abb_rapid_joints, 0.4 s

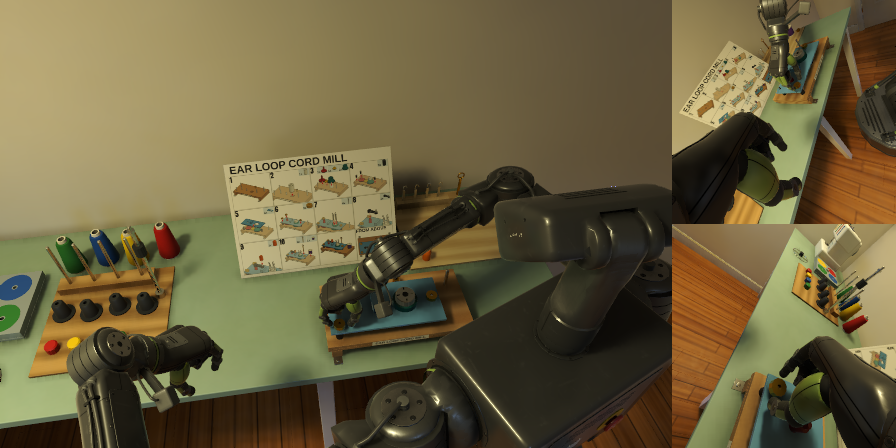R joints 82 10 -95 105 55 -57 44, 386 134 868, 0 -1 -100, 51 86 -1, 18, tips 15 24 125, 16 70 126, 7 43 74, -10 40 66, -22 39 60. L joints 76 99 -67 103 127 -80 -62, 332 431 996, -1 -1 -100, -40 92 0, 25, tips 15 -19 125, 15 -74 125, 7 -44 74, -10 -41 66, -21 -39 60. Torso joints 379. Base. Camera -144 405 1770, 63 -32 -71, -48 -88 -3
T_ROB_R: MoveAbsJ [81.7,10.3,-95.2,105.0,55.3,-57.3,44.4], vmax, fine, tool0;
T_ROB_R: g_MoveTo 17.7;
T_ROB_R: Set_thumb [15.3,23.9,124.6];
T_ROB_R: Set_index [15.7,69.8,125.9];
T_ROB_R: Set_middle [6.7,43.3,73.6];
T_ROB_R: Set_ring [-9.8,40.2,65.9];
T_ROB_R: Set_little [-21.5,38.7,59.8];
T_ROB_L: MoveAbsJ [75.6,98.7,-67.4,102.6,126.8,-80.2,-62.1], vmax, fine, tool0;
T_ROB_L: g_MoveTo 25.1;
T_ROB_L: Set_thumb [15.1,-18.9,124.5];
T_ROB_L: Set_index [15.2,-74.1,125.2];
T_ROB_L: Set_middle [6.6,-44.0,74.2];
T_ROB_L: Set_ring [-10.0,-40.5,65.9];
T_ROB_L: Set_little [-21.1,-39.2,59.8];
Set_torso [378.8];
Set_base [0.0,0.0,0.0];

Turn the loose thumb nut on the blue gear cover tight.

T_ROB_R: MoveAbsJ [82.8,10.4,-94.6,92.4,92.1,-48.3,-15.6], vmax, fine, tool0;
T_ROB_R: g_MoveTo 17.9;
T_ROB_R: Set_thumb [15.4,24.0,124.6];
T_ROB_R: Set_index [15.5,70.1,125.9];
T_ROB_R: Set_middle [6.6,43.5,73.6];
T_ROB_R: Set_ring [-9.8,40.2,65.8];
T_ROB_R: Set_little [-21.2,38.7,59.0];
T_ROB_L: MoveAbsJ [75.7,98.7,-67.4,102.6,126.7,-80.3,-62.1], vmax, fine, tool0;
T_ROB_L: g_MoveTo 24.7;
T_ROB_L: Set_thumb [15.4,-19.3,124.2];
T_ROB_L: Set_index [15.2,-74.1,125.1];
T_ROB_L: Set_middle [6.6,-44.0,74.3];
T_ROB_L: Set_ring [-10.1,-40.4,65.1];
T_ROB_L: Set_little [-21.6,-39.1,59.4];
Set_base [0.0,-0.1,0.0];
